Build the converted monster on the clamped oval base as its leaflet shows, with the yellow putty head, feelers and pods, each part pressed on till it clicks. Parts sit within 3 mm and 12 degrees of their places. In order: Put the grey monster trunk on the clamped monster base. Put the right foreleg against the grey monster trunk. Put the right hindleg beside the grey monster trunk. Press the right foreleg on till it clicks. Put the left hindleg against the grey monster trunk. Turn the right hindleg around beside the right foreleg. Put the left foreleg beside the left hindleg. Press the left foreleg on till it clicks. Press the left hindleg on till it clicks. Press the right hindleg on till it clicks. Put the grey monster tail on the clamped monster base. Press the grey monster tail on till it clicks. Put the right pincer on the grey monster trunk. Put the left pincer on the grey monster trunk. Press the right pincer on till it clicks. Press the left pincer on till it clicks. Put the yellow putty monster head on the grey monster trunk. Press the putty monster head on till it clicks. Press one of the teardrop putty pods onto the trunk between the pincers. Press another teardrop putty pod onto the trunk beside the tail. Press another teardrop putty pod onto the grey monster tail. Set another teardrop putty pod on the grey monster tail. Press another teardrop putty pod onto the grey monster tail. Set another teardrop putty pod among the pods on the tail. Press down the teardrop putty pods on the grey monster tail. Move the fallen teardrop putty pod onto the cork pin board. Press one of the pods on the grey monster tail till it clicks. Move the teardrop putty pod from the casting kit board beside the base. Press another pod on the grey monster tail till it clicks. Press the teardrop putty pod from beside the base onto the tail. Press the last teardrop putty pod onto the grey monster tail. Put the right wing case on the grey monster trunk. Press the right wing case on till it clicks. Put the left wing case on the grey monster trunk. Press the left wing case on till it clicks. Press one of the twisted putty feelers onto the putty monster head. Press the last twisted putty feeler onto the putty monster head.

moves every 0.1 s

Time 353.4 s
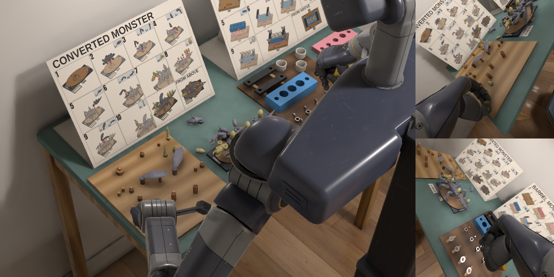C547 R582805583501600500407501537000t521544580i518547624m506543574r490540566l478539559e674743536 L476829480501600496527496404007t515464625i523441625m506442626r491459561l478460556e487754382

R506498479500520500500e508448503 L500487499
R505497477500521501500e502460502 L501478498
R505497478500521501500e502476500 L501466499
R504498483500518501500e500486501 L508460508501504500500
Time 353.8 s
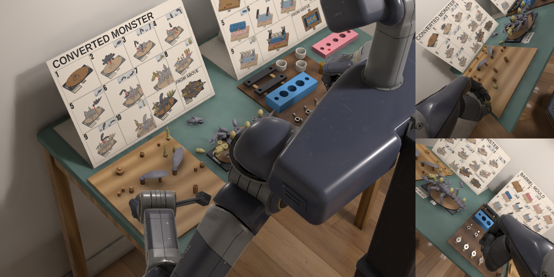C547 R584804573500600500424501565000t521544580i518547624m506543574r490540566l478539559e676726537 L476819480501600496527496404007t515464625i523441625m506442626r491459561l478460556e485749381

R503498489500513500500e500491503 L519462523501509500500
R502499495500507500500e499497502 L529474537500514500500
Re501499500 L536489548500519500500
R500500500 L540498552501520500500
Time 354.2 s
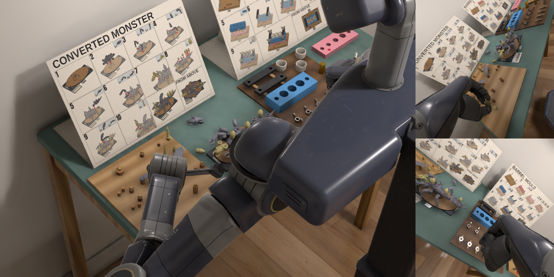C547 R585803570500600500433500574000t521544580i518547624m506543574r490540566l478539559e676724537 L487808495500600497507496400007t515464625i523441625m506442626r491459561l478460556e472749395

L541500553501520500500e467515569
L541500552501521500500i500502500m499505498r499499499l501500499e473510573
L541499552502521500500t500493498e482506575
L542499552502520500500r500499499e490503575
